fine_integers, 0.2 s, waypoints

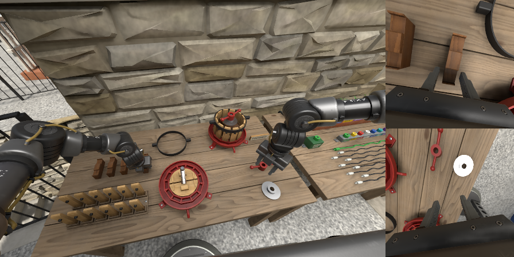R 400 -350 211, -1 1 -100, -83 -56 0, 50. L 559 210 38, 26 1 -97, 4 -100 0, 48. Base. Camera 130 -9 778, 68 -8 -73, -12 -99 0
40018,-34954,21121,-27688,14778,118,4969,55933,21025,3759,-31085,-555,-4097,4832,0,0,0

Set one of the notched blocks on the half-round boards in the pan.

40016,-34942,21124,-27684,14780,116,4969,55894,20927,3293,-31088,-549,-4118,4832,1,0,-1
